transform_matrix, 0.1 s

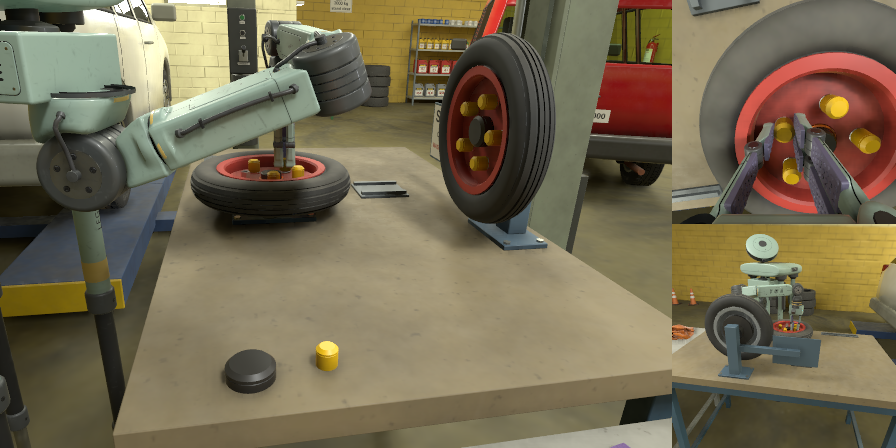R 407 411 105, 0 0 -100, 17 -99 0, 24. Base. Camera 652 -634 357, -11 93 -35, 99 13 3
matrix: 0.986 0.165 0.004 0.407 0.165 -0.986 -0.002 0.411 0.004 0.003 -1.000 0.105; gripper: 0.024
base: 0.000 0.000 0.000

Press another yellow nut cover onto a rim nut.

matrix: 0.986 0.165 0.006 0.408 0.165 -0.986 -0.002 0.411 0.005 0.003 -1.000 0.100; gripper: 0.013
